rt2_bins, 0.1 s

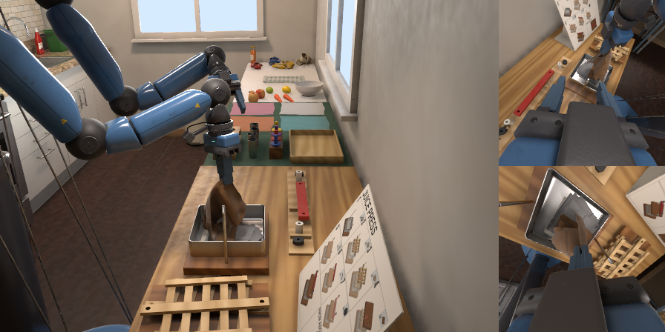R 555 -34 221, 8 -12 -99, 67 -73 14, 3. L 557 216 336, 28 -77 -57, -94 -34 0, 61. Base. Camera 656 -1082 709, -3 92 -40, 100 3 -3

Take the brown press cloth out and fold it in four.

0 126 126 136 127 124 137 255 128 128 128 128 128 128 90 128 128 128
